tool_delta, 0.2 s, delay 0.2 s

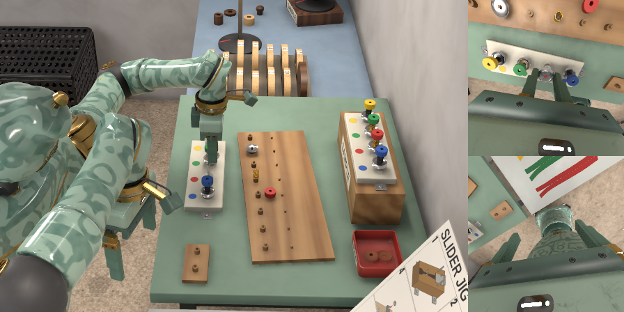R -157 783 780, 0 100 0, -32 0 -95, 110. L -42 922 1216, 1 100 1, -3 1 -100, 30. Base. Camera 1014, 0 61 79, 100 -1 0

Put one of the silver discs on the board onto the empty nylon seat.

R500500500500500500500 L491506513499499500484 B500500500
